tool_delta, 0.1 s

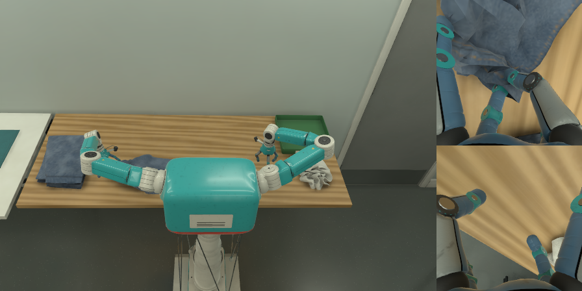R 333 1497 1376, 1 100 -2, 100 0 3, 70, tips 0 -42 123, 95 0 110, 0 42 123, -92 0 113. L -561 1591 1364, 32 92 -24, 73 -40 -55, 0, tips 0 1 123, 76 0 122, 0 -6 128, -76 0 122. Base. Camera 1643, 3 71 70, 100 -4 0

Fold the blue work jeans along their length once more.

R500500500500500500501t500500500i502500498m500500500r496500497 L503517475505502495500t500468469i500500500m500551445r500500500 B500500500
